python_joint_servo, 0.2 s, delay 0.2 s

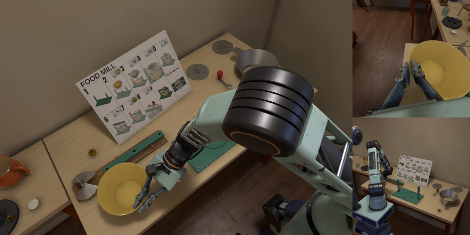R joints -41 41 -24 121 99 57 12, 420 351 110, 3 75 -66, 96 16 23, 8. Torso joints 374. Base. Camera 164 343 850, 48 -31 -82, -64 -76 -8
arm.servo_j([-0.709, 0.714, -0.411, 2.113, 1.734, 0.999, 0.208])
arm.gripper.move(0.008)
torso.move(0.374)
base.move(0.000, 0.000, 0.000)

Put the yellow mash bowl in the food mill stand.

arm.servo_j([-0.758, 0.525, -0.476, 2.147, 1.600, 0.970, 0.365])
arm.gripper.move(0.001)
torso.move(0.375)
